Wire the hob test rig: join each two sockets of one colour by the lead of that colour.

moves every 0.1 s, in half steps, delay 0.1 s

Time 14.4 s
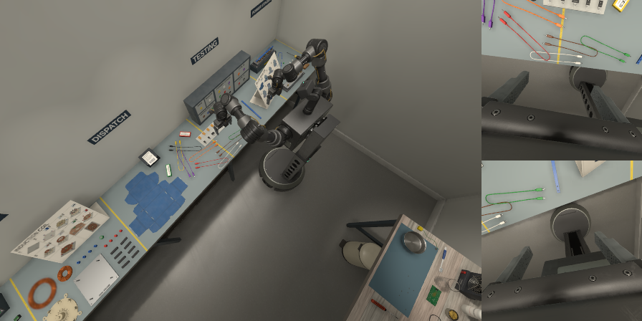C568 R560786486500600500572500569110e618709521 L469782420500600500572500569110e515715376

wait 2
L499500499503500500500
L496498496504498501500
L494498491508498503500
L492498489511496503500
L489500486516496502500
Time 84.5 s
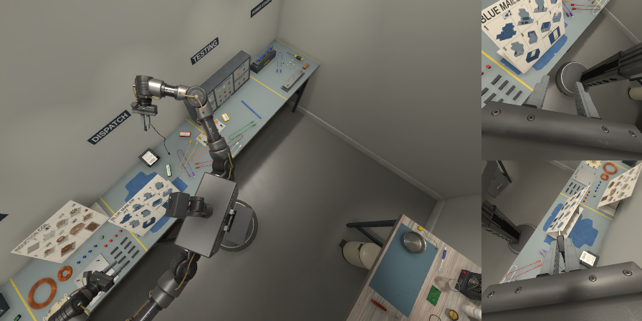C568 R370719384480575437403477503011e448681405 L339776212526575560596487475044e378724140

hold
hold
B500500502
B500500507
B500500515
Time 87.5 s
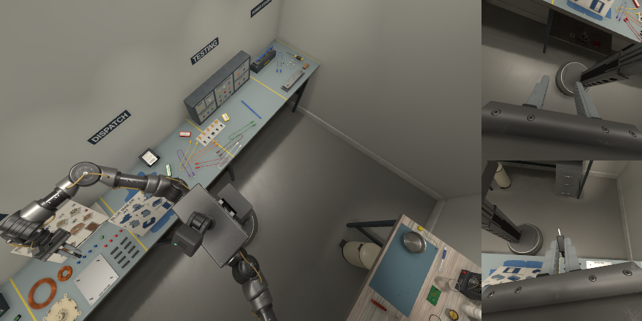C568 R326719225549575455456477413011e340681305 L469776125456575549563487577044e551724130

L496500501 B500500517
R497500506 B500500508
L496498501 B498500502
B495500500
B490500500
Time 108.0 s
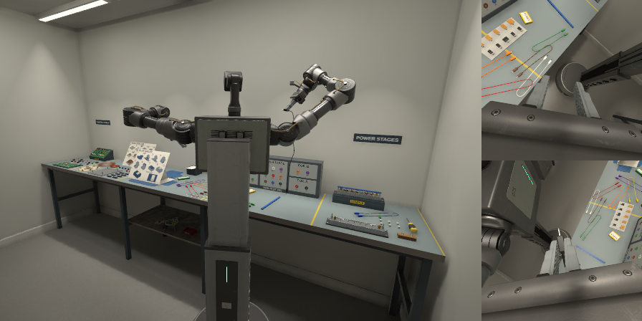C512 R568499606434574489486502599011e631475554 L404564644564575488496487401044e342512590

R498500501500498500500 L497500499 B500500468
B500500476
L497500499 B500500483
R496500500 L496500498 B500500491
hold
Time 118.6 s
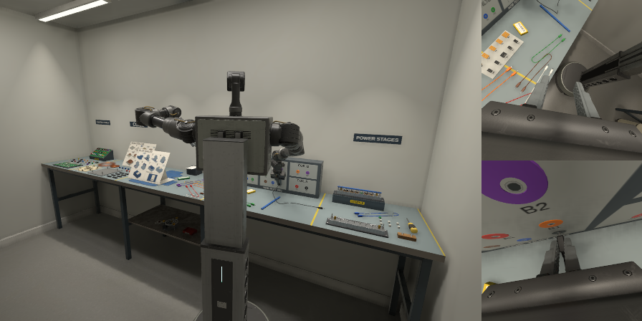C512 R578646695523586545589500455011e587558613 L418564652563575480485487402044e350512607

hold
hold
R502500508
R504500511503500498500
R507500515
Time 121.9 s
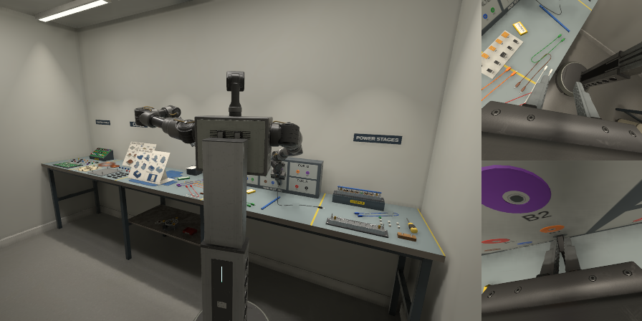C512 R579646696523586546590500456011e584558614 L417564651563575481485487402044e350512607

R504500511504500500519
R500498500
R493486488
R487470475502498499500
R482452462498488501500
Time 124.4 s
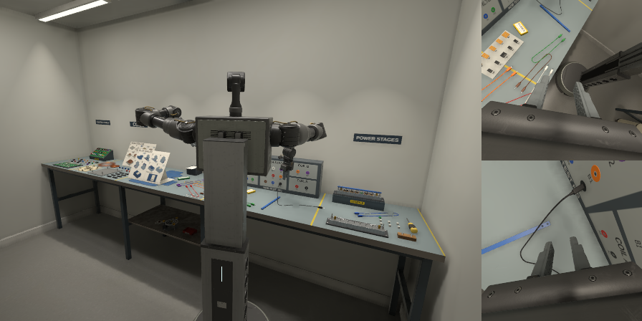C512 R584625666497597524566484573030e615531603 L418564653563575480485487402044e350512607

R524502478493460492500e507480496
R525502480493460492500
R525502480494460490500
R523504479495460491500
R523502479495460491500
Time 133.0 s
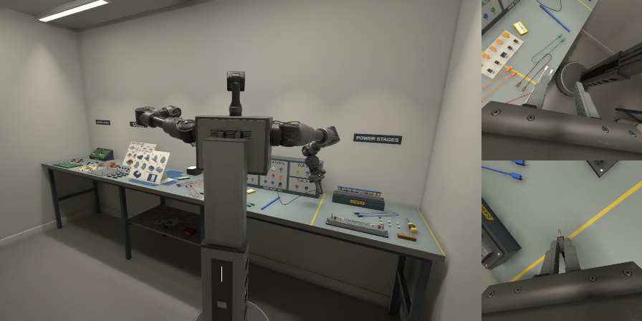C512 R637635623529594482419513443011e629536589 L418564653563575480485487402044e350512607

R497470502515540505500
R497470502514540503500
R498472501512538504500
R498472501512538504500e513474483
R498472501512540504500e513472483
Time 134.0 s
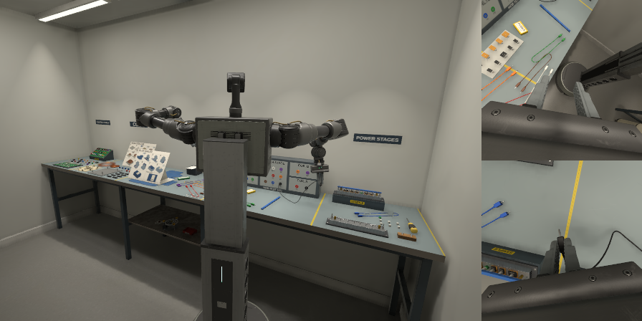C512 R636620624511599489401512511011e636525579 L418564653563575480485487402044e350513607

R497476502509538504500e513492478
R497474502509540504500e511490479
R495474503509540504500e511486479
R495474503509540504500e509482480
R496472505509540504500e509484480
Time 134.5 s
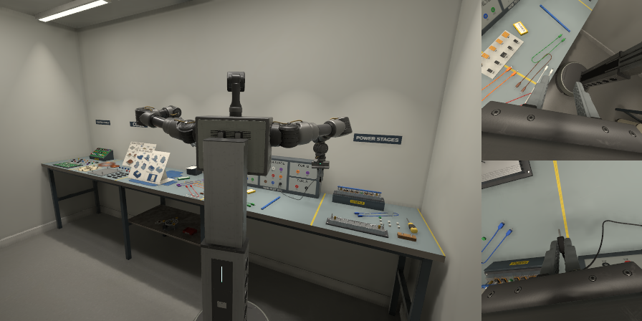C512 R635614625505600494411507544011e639522574 L418564653563575480485487402044e350512607

R495476503508540505500e509490480
R495474503508540505500
R493476504506542506500
R491476505506542506500
R492476507508540505500e503482489
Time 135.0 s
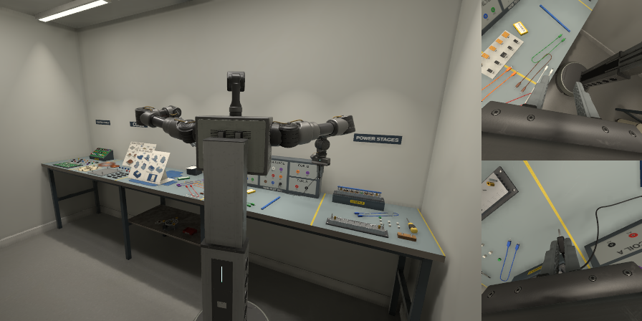C512 R633608626500600500431500573011e641519570 L418564652563575480485487402044e350512607

R491476508508540505500e503478486
R489478509508540505500
R486480508506540506500
R486482511506540506500
R486484511506540506500
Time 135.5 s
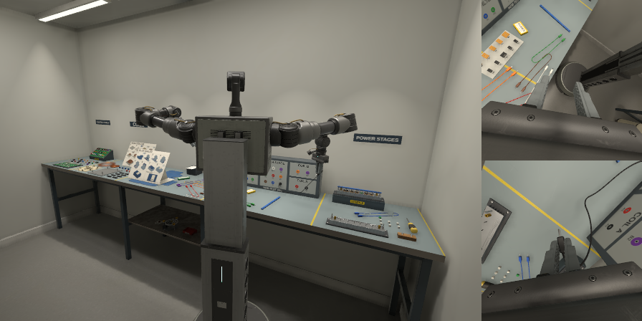C512 R630602628497600506460493592011e642516566 L418564652563575480485487402044e350512607

R486488511504540507500
R484490512505540509500
R480492514505540509500
R480494514506542506500
R482498516504540507500
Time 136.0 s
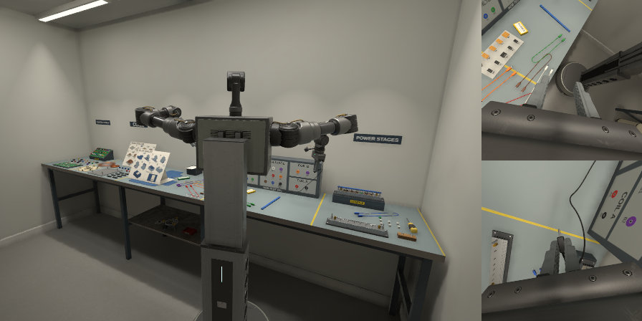C512 R626600631494599512495487599011e643517565 L418564652563575480485487402044e350512607

R480502514505540509500
R479506515505540509500
R480508514502540508500e499506505
R480510514503540510500e497504507
R482512516503540510500
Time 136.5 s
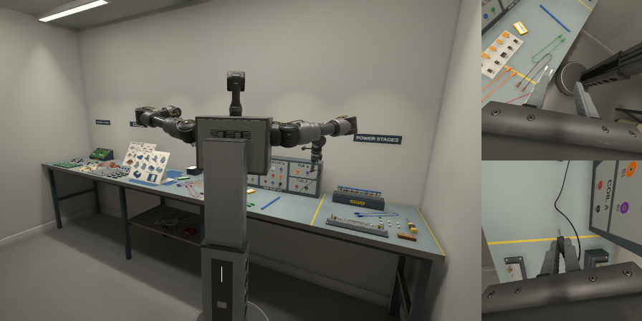C512 R621601635493598518530485594011e643519566 L418564652563575480485487402044e350512607

R483514515503540510500
R483516515502540508500
R485518514504540507500
R485520514505540509500
R486518515505540509500
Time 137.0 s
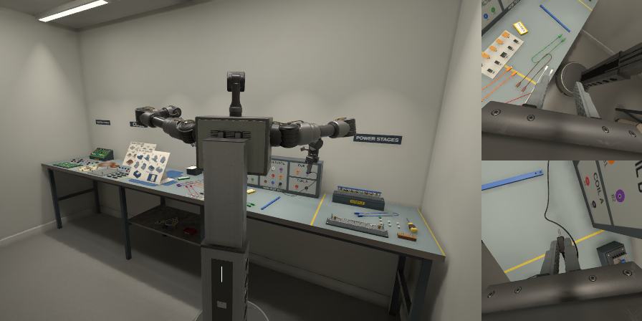C512 R617605639493597523561486578011e643522567 L418564653563575480485487402044e350512607

R488520514503542510500
R489522516503540510500
R490524515505540509500
R490524515505540509500
R492524514505540509500
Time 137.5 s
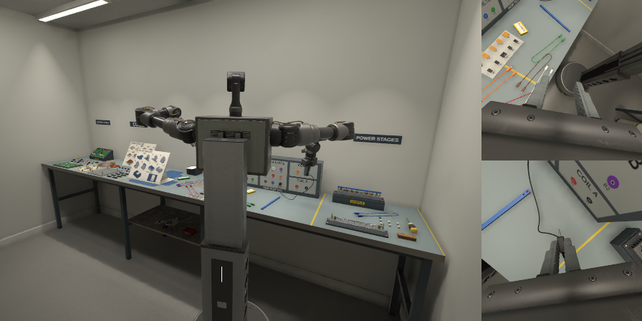C512 R614610643495596529586489551011e642527569 L418564653563575480485487402044e350512607

R495524515505540509500
R495526515507540508500
R497528514506540506500
R498530513506540506500
R499530514507540508500
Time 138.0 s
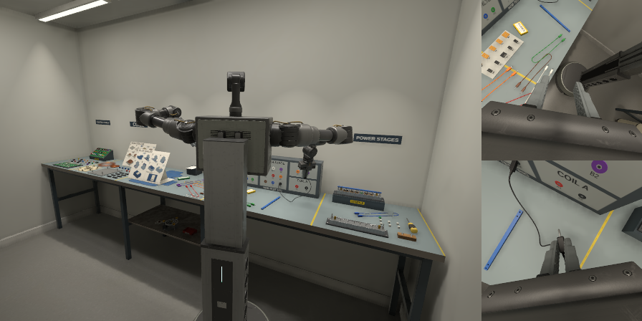C512 R613617646500594534598494518011e641532571 L418564652563575480485487402044e350512607

R502532515507540508500
R504534514509540506500
R504534514508540505500
R504538514509540504500
R505542516508538502500e483526522
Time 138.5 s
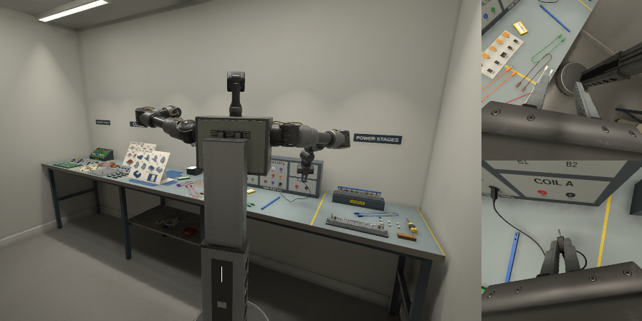C512 R614625650507592539599499483011e639539573 L418564652563575480485487402044e350512607

R507548519509536499500
R508554525510532497500
R510562529507526496500
R516558537504516495500
R519548540
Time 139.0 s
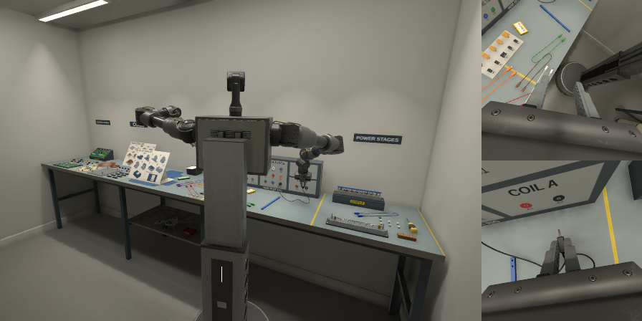C512 R616638656519589541590500457011e634548579 L418564652563575480485487402044e350512607

R517538536
R513526525
hold
hold
hold
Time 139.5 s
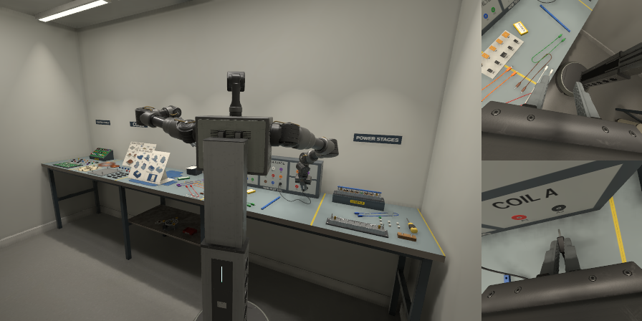C512 R619646662521589541590500456011e629553584 L418564653563575480485487402044e350512607

R500500500
R502500503
R510500508
R517500516e493496511
R521498523e490494515
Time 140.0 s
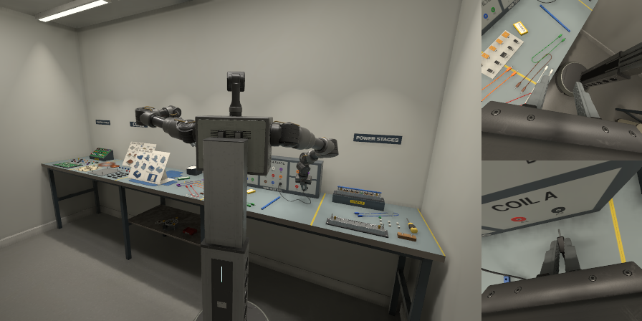C512 R620646663521589542590500456011e629553585 L418564653563575480485487402044e350512607

R520498525
R516498523
R513500518
R508500514
R504500511
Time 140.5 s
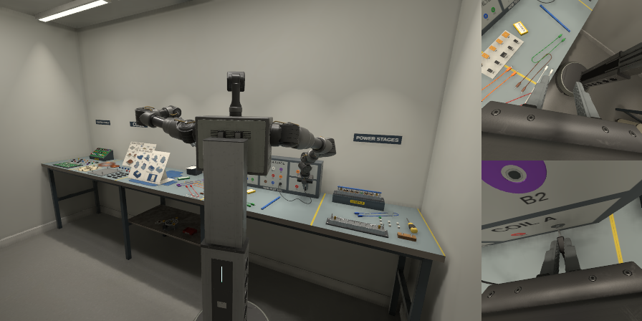C512 R624646669521589541590500456011e626553588 L418564653563575480485487402044e350512607

R506498513
R506498513
R506498510
hold
hold
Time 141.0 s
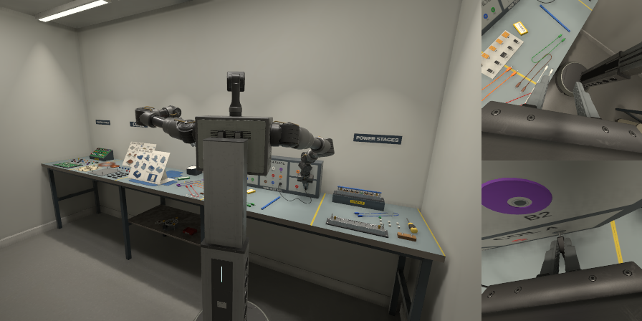C512 R625645671521589541590500456011e624553590 L418564652563575480485487402044e350512607

hold
R504500511504502500500
R510500520506502499500
R513500525505500497500
R514498527505500497500
R512498523
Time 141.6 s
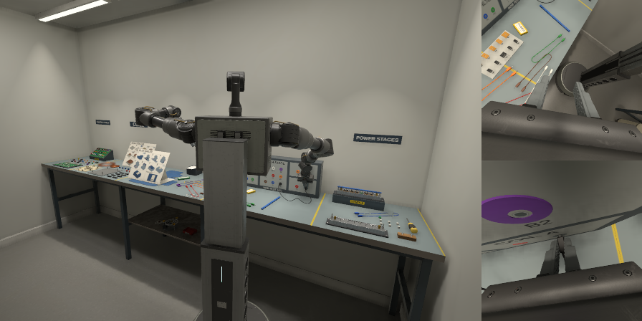C512 R626646673521588542590500456011e623554590 L418564652563575481485487402044e350512607

R511498519
R507498512503500498500
R504498502500500500500
R501498497
R497498495
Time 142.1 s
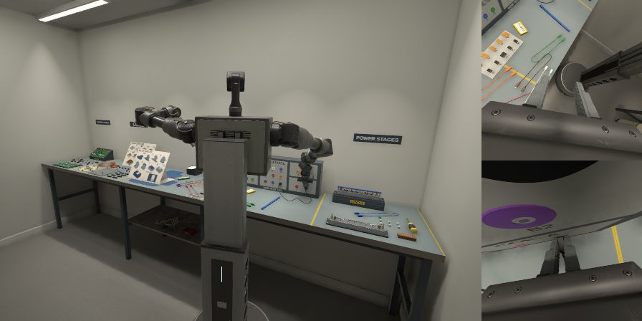C512 R626645673521588542590500456011e623554591 L418564652563575481485487402044e350512606

R497500495
hold
R502498503500500500500
R506498510502500499500
R508498514 L500500500
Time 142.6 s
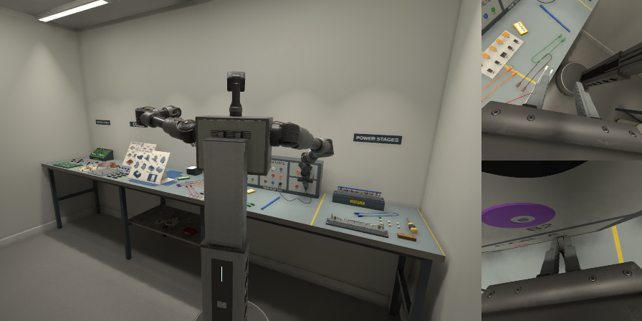C512 R626646673521588542590500456011e624554590 L418564653563575480485487402044e350512607

R509500518506500499500 L501500502
hold
hold
R510498517
hold
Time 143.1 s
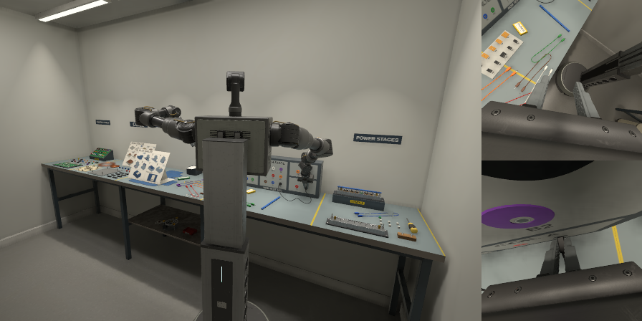C512 R626646673521588542590500456011e623555591 L418564652563575481485487402044e350512607

hold
R505500509503502498519e502494499 L503502505500500500487
R500498500e507492496 L503504505
R497484490 L499514503500504500500
R489466478503498498500 L492526498503510501500
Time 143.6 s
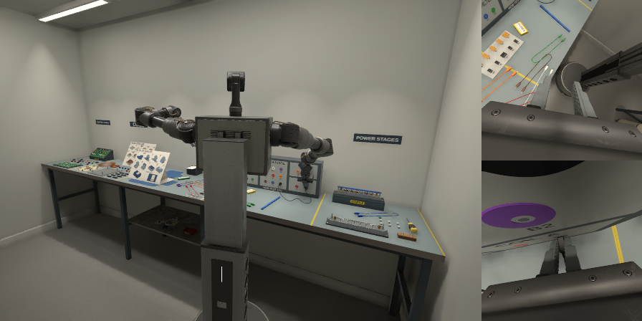C512 R626645673521588543589500455019e623554591 L418564652563575481485487402031e350512606

R481444458498490501500 L485544490505518501500
R475426443495482503500 L481558484507524500500
R471412433491476505500 L476574479507530500500
R471408429488470507500e546436449 L470582478507534500500
R473406428488470507500e544430445 L467586476507534500500
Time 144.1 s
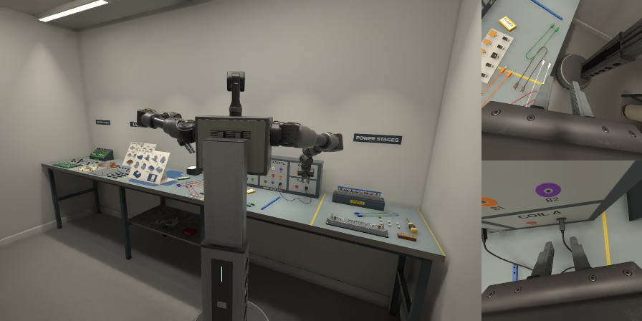C512 R620629661515589542594500467030e633545581 L413578649558577473467492406031e351514609

R476404426490472506500 L465584470507534500500
R480404424491474505500 L463576466506532499500
R484404423491476505500 L467564469506528499500
R486404422493478504500 L476550475503522498500
R488404423493480504500 L484536482502516499500
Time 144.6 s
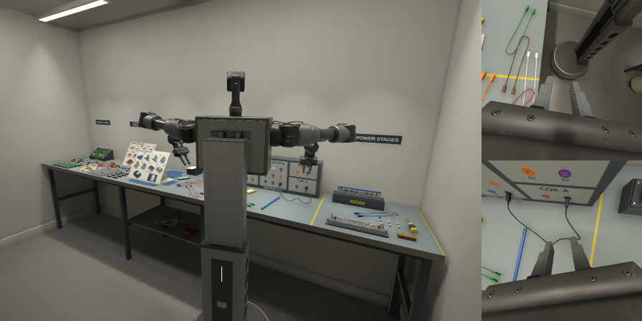C512 R615605643502593538599503489030e643530567 L405597642550578462443497418031e353519612

R489406425496482505500 L492520491
R488404423499484505500
R488404423502484503500e516456425
R488404423504486502500e510448424
R488408426505486501500e506452424
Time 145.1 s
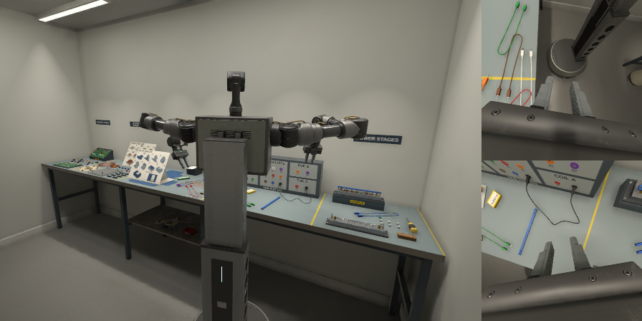C512 R613582624494592538600505503030e649520549 L404600641548578460438497421031e353520613

R486416431505488501500e506464424
R489434446505490501500e503482442
R492452463504494502500e501492462
R498474480e501496478
hold
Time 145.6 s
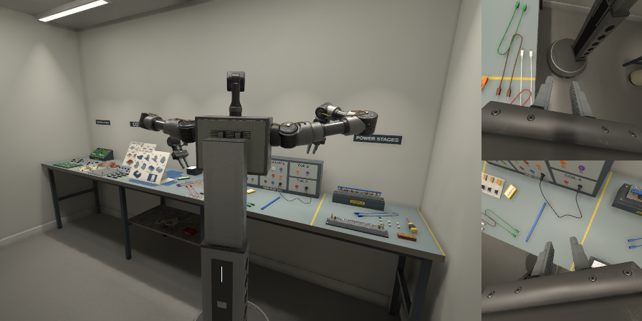C512 R610565611490590542599506511030e650513533 L404600640548578460439497421031e353520613

R500500500
hold
hold
B500500498
B500500494
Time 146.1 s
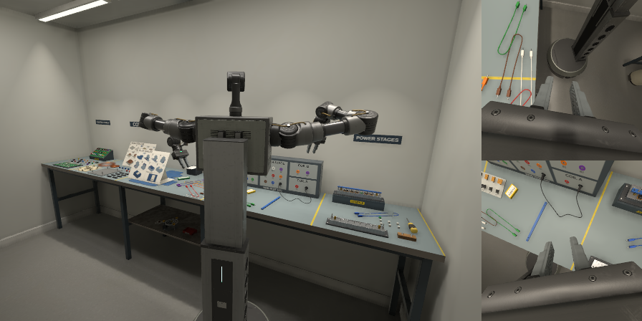C512 R610565610489591541599506511030e650513532 L404600641548578460439497421031e353520613

B500500488
B500500482
B500500475
R502500499 B500500469
B500500463
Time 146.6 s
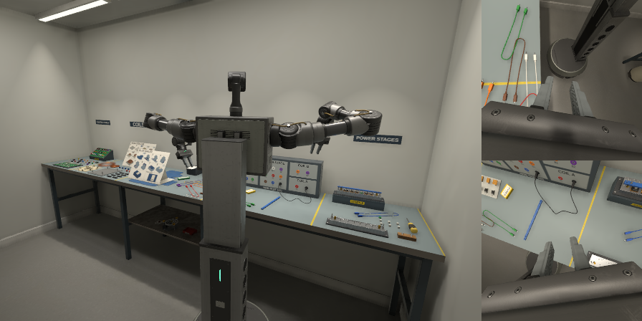C512 R614565604492591542600506507030e650513524 L409600645546578457435497424031e358520619

R501500497 B500500458
R501500497 L501498502 B500500453
B500500447
R502500499 L503500501 B500500442
B500500437
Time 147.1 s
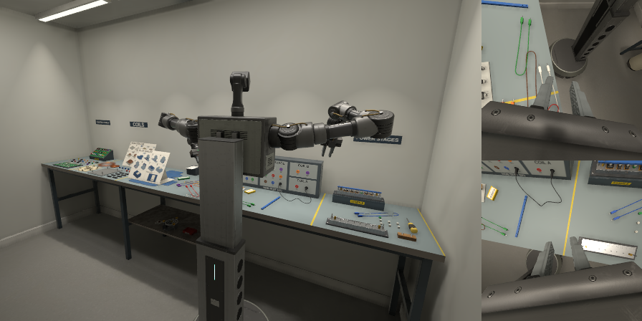C512 R626565580499591542599506488030e648513498 L432600657538578450422497437031e374520639

B500500432
R501500497 B500500428
B500500426
B500500422
L500498500502502499500 B500500420
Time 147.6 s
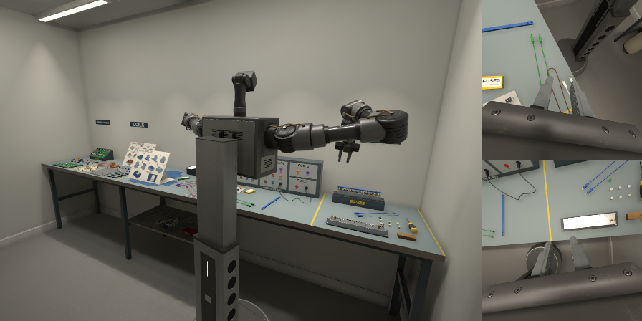C512 R636565543510591541593506463030e636513460 L468600667524578442409497459031e406520664

B500500417
B500500414
B500500412
L501500497 B500500412
B500500411
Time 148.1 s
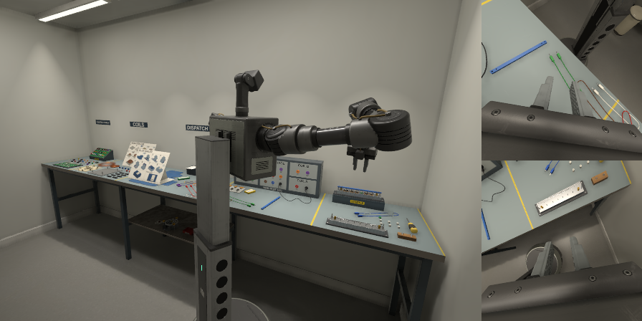C512 R634565498522591536577506437030e609513419 L512600667505578437401498490031e452520683

B500500412
B500500411
B500500412
B500500413
B500500416
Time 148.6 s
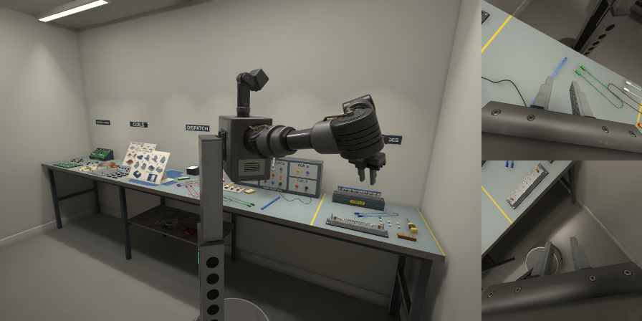C512 R617565453533591527553506416030e568513386 L556600652484578439403498522031e504520687

B500500419
B500500422
B500500423
B500500426
B500500431
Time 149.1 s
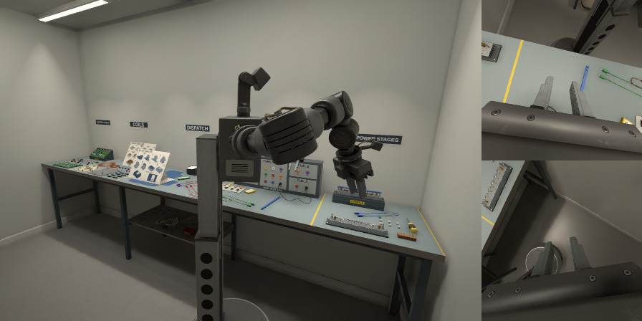C512 R591565419539591517527506404030e524513369 L590600627468578446413498549031e551520675

L498500501 B500500435
B500500440
B500500444
B500500449
R501500502 B500500455
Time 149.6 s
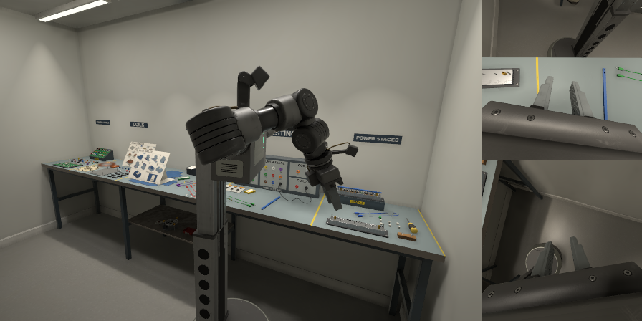C512 R564565399542590508504506400030e487513365 L610600602456578455426498568031e583520657

B500500461
L499500503 B500500467
B500500473
R501498502 L499500503500498500500 B500500479
B500500485
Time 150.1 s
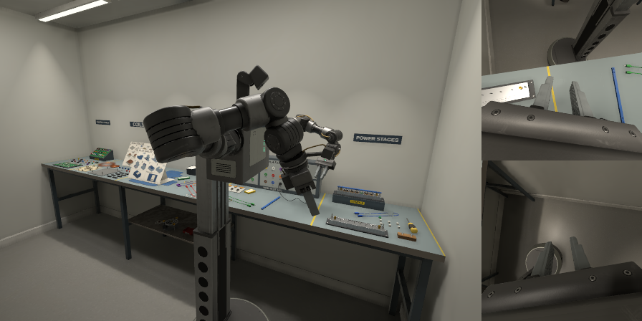C512 R549565391542590503493506400030e465513367 L618600588451578460435498576031e600520643

L499500503 B500500491
R501500502 B502500497
B510500500
B523500501
R508502498 B537500500
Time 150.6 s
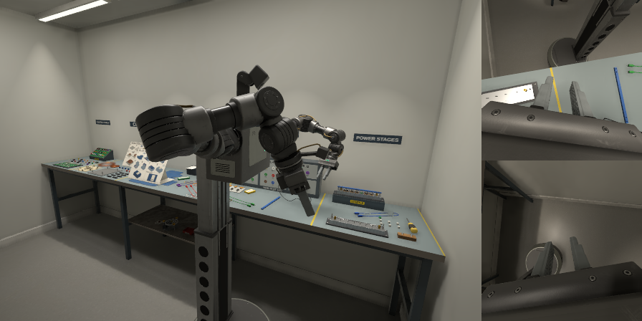C512 R546564389543590501490506401030e462513367 L621600584451578461437498577031e605520639

B548500501
L512504493 B557500501
B562500501
B564500500
B563500500
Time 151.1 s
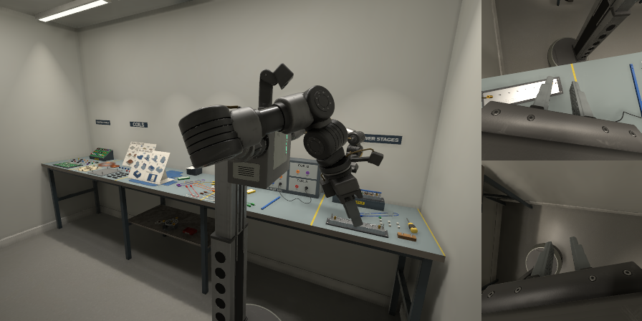C512 R573565376542591501490506401030e485513356 L647600571451578462436498577031e627520628

B558500500
B551500500
B540500500
B528500500
B514500500
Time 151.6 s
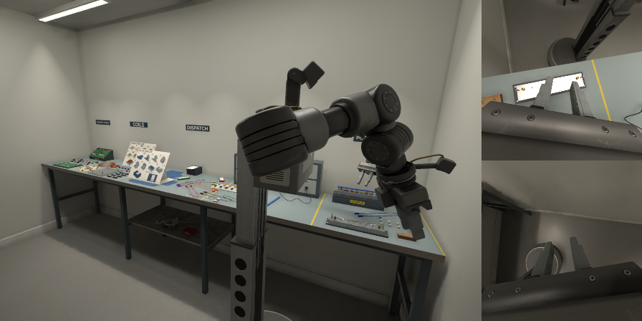C512 R598565364542591502490507401030e511512343 L672601559450578462437497577031e653520616

B503500496
B499500488
B499500483
B500500487
hold
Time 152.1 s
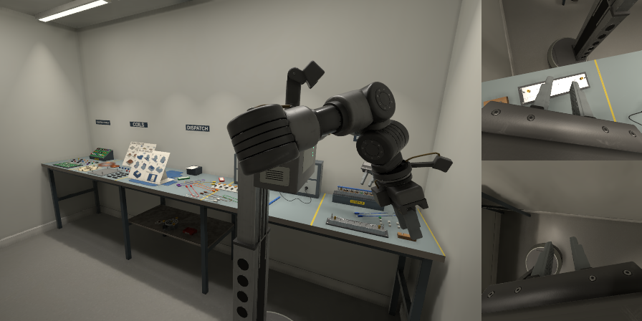C512 R594564363543590500487506401030e509512343 L674600556450578463439498579031e659520611

hold
hold
hold
hold
hold
